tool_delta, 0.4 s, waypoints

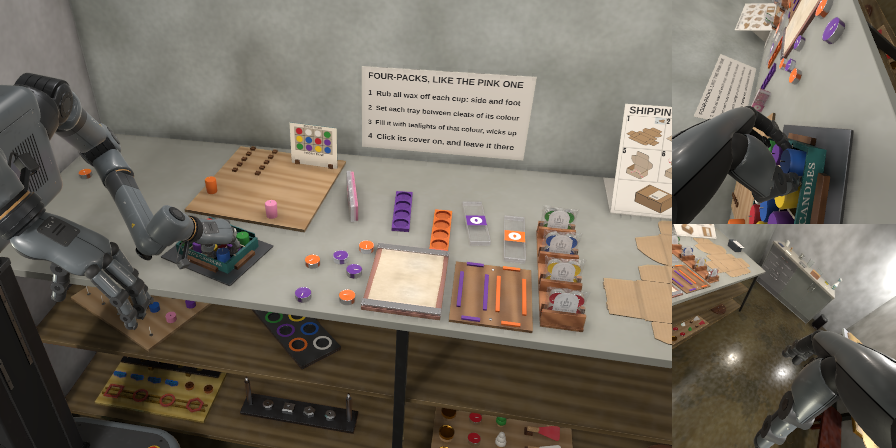R -324 566 635, 0 100 0, 98 0 -19, 96, tips 17 -13 122, 29 106 123, 6 107 125, -18 107 121. L -319 1025 1321, -8 88 47, -93 10 -36, 16, tips 17 -24 123, 25 -68 125, 6 -45 64, -14 -43 56. Base. Camera 1883, -2 58 81, 100 3 0

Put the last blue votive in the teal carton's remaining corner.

L500500501500500500499t500501500i500499500m500500500r500500500 B500500500
